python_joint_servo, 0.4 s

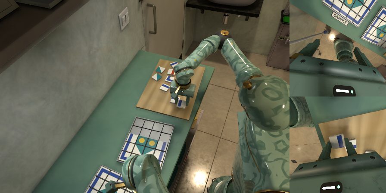R joints 124 70 -103 131 -116 108 -55, 407 -287 907, 0 1 -100, 99 -15 0, 43. L joints 152 48 -111 102 164 -122 93, 477 250 1087, 1 0 -100, 1 -100 0, 110. Torso joints 199. Base. Camera 391 454 1801, 17 -64 -75, -98 -18 -8
right.servo_j([2.172, 1.221, -1.805, 2.292, -2.027, 1.890, -0.967])
right.gripper.move(0.043)
left.servo_j([2.649, 0.834, -1.936, 1.783, 2.863, -2.123, 1.631])
left.gripper.move(0.110)
torso.move(0.199)
base.move(0.000, 0.000, 0.000)

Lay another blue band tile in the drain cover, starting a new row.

right.servo_j([2.110, 0.899, -1.759, 1.994, -1.980, 1.847, -0.928])
right.gripper.move(0.039)
